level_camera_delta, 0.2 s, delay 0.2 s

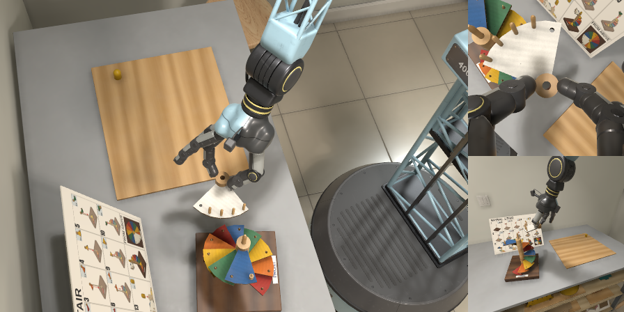R 48 1133 563, -29 88 -37, -84 -5 55, 24, tips 0 -24 176, 30 95 176, 0 23 178, -30 94 176. Camera 1433, 5 88 47, 100 -6 0

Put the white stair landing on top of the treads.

R532484451499456499485t500513496i500500500m500480493r500501500
